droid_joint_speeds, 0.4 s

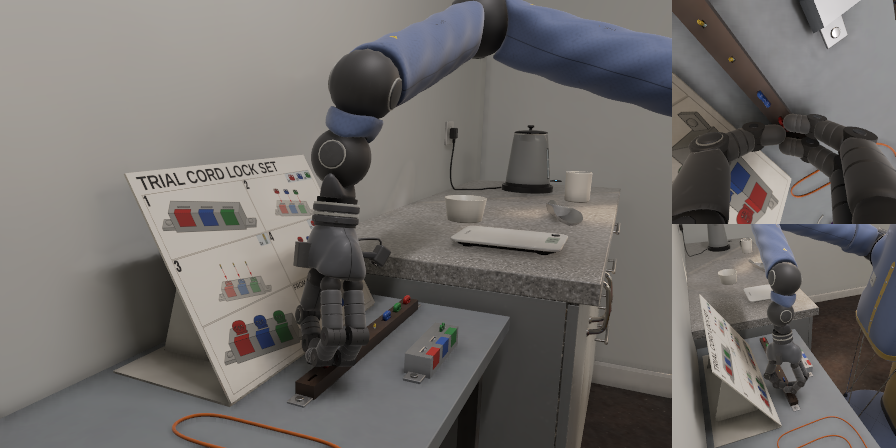R joints 110 -4 -103 106 -60 14 46, 531 314 24, -5 17 -98, -92 37 11, 0, tips 0 -10 158, 15 8 160, -15 5 159. Torso joints 515. Camera 47 806 334, 67 -72 -18, -73 -69 1

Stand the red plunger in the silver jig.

[0.08, 0.11, 0.06, 0.19, -0.02, 0.03, 0.09, 1.00, 0.000, 0.000, 0.000, 0.000, 0.000, 0.000, 0.000, 0.000, 0.000, 0.001]
